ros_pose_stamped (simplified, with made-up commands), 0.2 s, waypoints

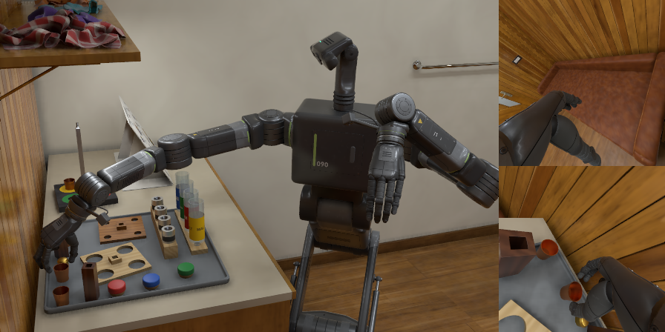R 611 -645 883, -10 -15 -98, 85 -53 0, 48, tips 15 16 125, 24 79 126, 7 80 125, -10 40 66, -21 40 59. L 499 148 1135, -1 0 -100, -100 0 1, 96, tips 15 12 123, 21 -106 124, 4 -106 125, -13 -107 122, -28 -104 102. Base. Camera 1610 198 1665, -88 -28 -38, -31 95 1
right_pose: {position: {x: 0.6107, y: -0.6452, z: 0.8828}, orientation: {x: 0.872, y: 0.482, z: -0.078, w: 0.042}}
right_gripper: {position: 0.0484}
right_thumb: {thumb_x: 0.0154, thumb_y: 0.0159, thumb_z: 0.1246}
right_index: {index_x: 0.0240, index_y: 0.0786, index_z: 0.1256}
right_middle: {middle_x: 0.0066, middle_y: 0.0800, middle_z: 0.1251}
right_ring: {ring_x: -0.0099, ring_y: 0.0402, ring_z: 0.0658}
right_little: {little_x: -0.0212, little_y: 0.0396, little_z: 0.0590}
left_pose: {position: {x: 0.4989, y: 0.1481, z: 1.1350}, orientation: {x: 0.708, y: -0.707, z: -0.002, w: 0.002}}
left_gripper: {position: 0.0960}
left_thumb: {thumb_x: 0.0151, thumb_y: 0.0120, thumb_z: 0.1231}
left_index: {index_x: 0.0211, index_y: -0.1056, index_z: 0.1242}
left_middle: {middle_x: 0.0040, middle_y: -0.1062, middle_z: 0.1253}
left_ring: {ring_x: -0.0125, ring_y: -0.1069, ring_z: 0.1215}
left_little: {little_x: -0.0281, little_y: -0.1044, little_z: 0.1022}
base: {forward: 0.0000, left: 0.0000, turn_left: 0.000}

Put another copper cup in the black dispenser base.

right_pose: {position: {x: 0.6102, y: -0.6448, z: 0.8623}, orientation: {x: 0.874, y: 0.478, z: -0.078, w: 0.042}}
right_gripper: {position: 0.0503}
right_thumb: {thumb_x: 0.0154, thumb_y: 0.0139, thumb_z: 0.1246}
right_index: {index_x: 0.0240, index_y: 0.0796, index_z: 0.1256}
right_middle: {middle_x: 0.0066, middle_y: 0.0790, middle_z: 0.1251}
right_ring: {ring_x: -0.0099, ring_y: 0.0401, ring_z: 0.0657}
right_little: {little_x: -0.0216, little_y: 0.0396, little_z: 0.0583}
left_pose: {position: {x: 0.4991, y: 0.1477, z: 1.1350}, orientation: {x: 0.708, y: -0.706, z: 0.000, w: 0.001}}
base: {forward: 0.0001, left: 0.0001, turn_left: 0.000}
